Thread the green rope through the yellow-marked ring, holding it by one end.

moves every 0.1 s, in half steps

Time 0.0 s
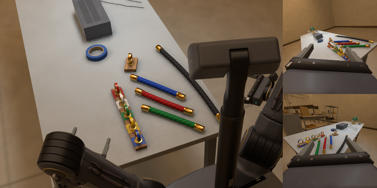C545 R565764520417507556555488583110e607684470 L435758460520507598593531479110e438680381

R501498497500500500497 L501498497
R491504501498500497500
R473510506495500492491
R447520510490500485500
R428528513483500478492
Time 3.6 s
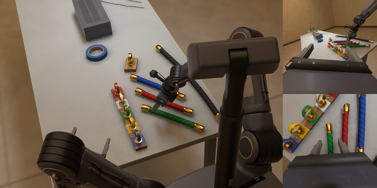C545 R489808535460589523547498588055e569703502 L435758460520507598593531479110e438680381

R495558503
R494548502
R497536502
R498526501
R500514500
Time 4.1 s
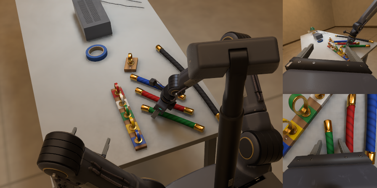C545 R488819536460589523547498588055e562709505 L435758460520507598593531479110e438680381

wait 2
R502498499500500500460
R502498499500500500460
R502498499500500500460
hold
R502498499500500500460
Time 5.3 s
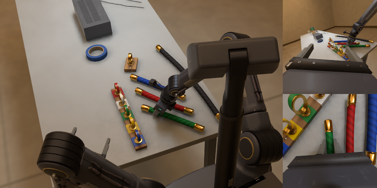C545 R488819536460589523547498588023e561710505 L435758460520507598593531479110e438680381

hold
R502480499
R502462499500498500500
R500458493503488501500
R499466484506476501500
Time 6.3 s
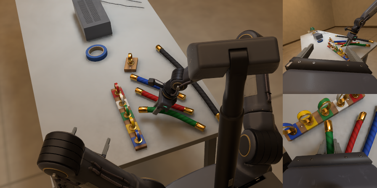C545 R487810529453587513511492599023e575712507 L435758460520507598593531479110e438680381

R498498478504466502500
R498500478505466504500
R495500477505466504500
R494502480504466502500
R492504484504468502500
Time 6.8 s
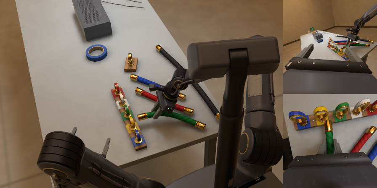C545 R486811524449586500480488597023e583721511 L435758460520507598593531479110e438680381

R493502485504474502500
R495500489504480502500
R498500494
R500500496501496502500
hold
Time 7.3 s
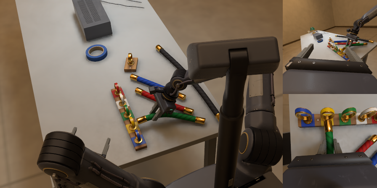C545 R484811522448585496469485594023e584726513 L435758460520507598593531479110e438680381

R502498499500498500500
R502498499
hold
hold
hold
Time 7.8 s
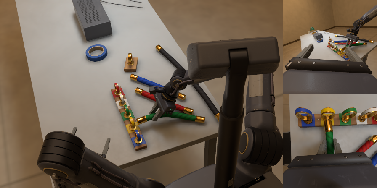C545 R484811522448585495468486594023e584727513 L435758460520507598593531479110e438680381

hold
R486500493497502507500
R468502487494504513500
R460500485498504511500
R456498483
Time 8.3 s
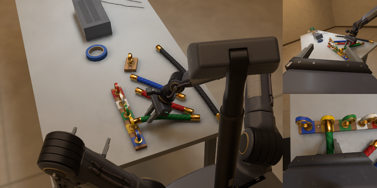C545 R477812520443582495471486595023e582729514 L435758460520507598593531479110e438680381

R453498483
R456498483e453496501
R462498486e460496500
R474498488e471498500
R486498493e484502501
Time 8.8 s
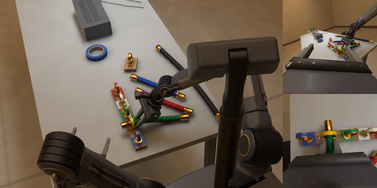C545 R467812516443582495471486595023e571728514 L435758460520507598593531479110e438680381

R496496498e496502500
Re500502500
hold
hold
hold
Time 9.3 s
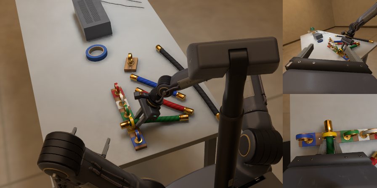C545 R467812516443582495471486595023e570728514 L435758460520507598593531479110e439680381

R502498499500500500530
hold
hold
hold
hold
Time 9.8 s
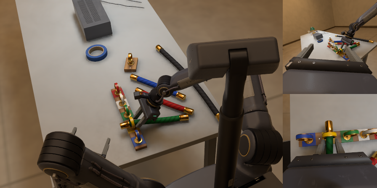C545 R467812516443582495471486595041e570728514 L435758460520507598593531479110e438680381

hold
hold
hold
R502496499
R502480499
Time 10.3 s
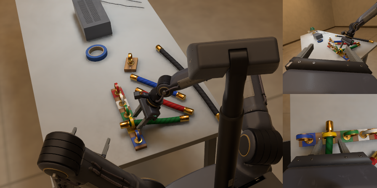C545 R467811516443582495471486595053e570728514 L435758460520507598593531479110e438680381

R501460497
R490446495499498498500
R476444492500498496500
R457464485499498491500
R447486480499496491500
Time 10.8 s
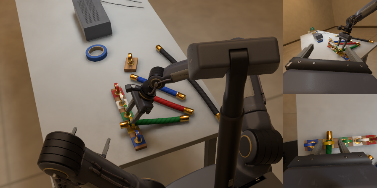C545 R460800514447584493469488594053e566723512 L435758460520507598593531479110e438680381

R458500482500496493500
R474500488500498496500
R487500494 L503498498
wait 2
R502498499
hold
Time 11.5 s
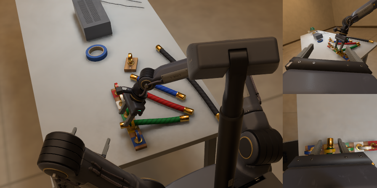C545 R454801512449586492467489594053e558724511 L435758460520507598593531479110e438680381

hold
R498514501499506498497
R495530503499512498496
R492540503500514500500
R496544500502514499500
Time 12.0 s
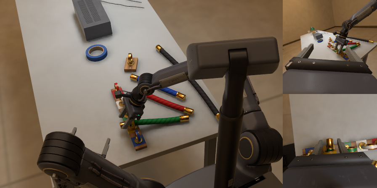C545 R453808513450586496475490596049e555726511 L435758460520507598593531479110e438680381

R497538499
R500526500500504500500
R503514501
hold
hold
R502498499500500500460
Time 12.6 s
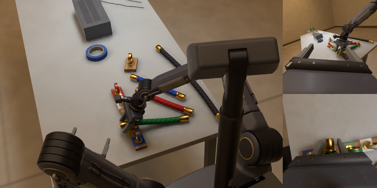C545 R452813513450586498478490597049e552727511 L435758460520507598593531479110e438680381

R502498499500500500460e497498499
R502498499500500500460e497498499
R502498499501500502460e499496498
R502498499501500502468
hold
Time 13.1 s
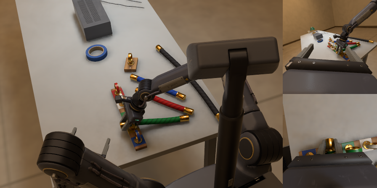C545 R452813513449586498478490597027e552726511 L435758460520507598593531479110e438680381

hold
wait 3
R486496490500496500500
R465494479500492500500
R446494471499492498500
R434496468499492498500
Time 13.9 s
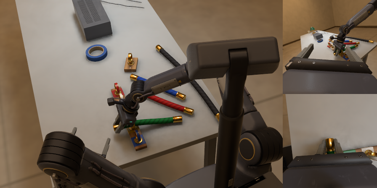C545 R443812508451587495473490596027e546729510 L435758460520507598593531479110e438680381

R431502471500492496500
R437510476500494496500
R447520480501496497500
R460526485501496497500
R471522488
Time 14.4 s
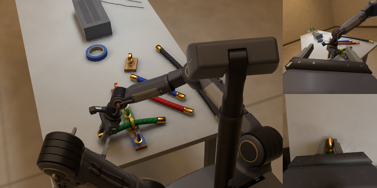C545 R428817503455589492468492594027e530738504 L434758459520507598593531479110e438680381

R480516491
R490508495
hold
hold
hold
hold
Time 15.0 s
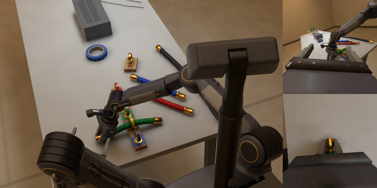C545 R426819502454589492468492594027e527740503 L434758459520507598593531479110e438680381

hold
R503496501
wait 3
R503498501500500500520
hold
hold
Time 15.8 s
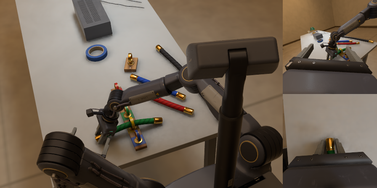C545 R426819502455589492468492594042e527740503 L434758460520507598593531479110e438680381

hold
hold
hold
R502488499500500500506
R502472499
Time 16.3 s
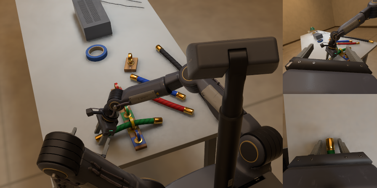C545 R426817502455589492468492594053e527740503 L434758460520507598593531479110e438680381

R504454500500498500515
R507436500
R514424503500500500522
R519420504
R523422506500500500523
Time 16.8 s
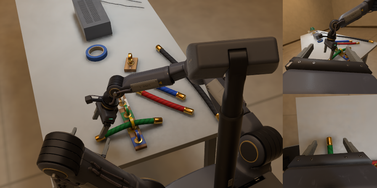C545 R429799503455589492467492594096e531730503 L434758459520507598593531479110e438680381

R522430505e522456498
R517448504500500500507
R511466502
R507480500
hold
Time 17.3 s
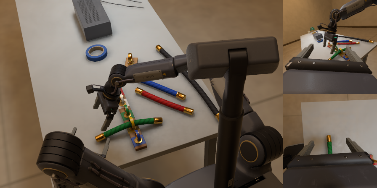C545 R432789504455589492467492594110e536723503 L434758460520507598593531479110e438680381

hold
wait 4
R504500500
hold
hold
hold
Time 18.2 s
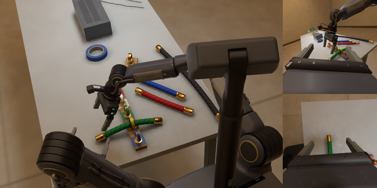C545 R432789504455589492467492594110e536723503 L434758459520507598593531479110e438680381

hold
hold
hold
hold
hold
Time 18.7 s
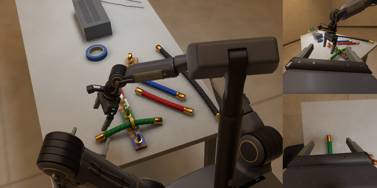C545 R432789504455589492467492594110e536723503 L434758459520507598593531479110e438680381

done
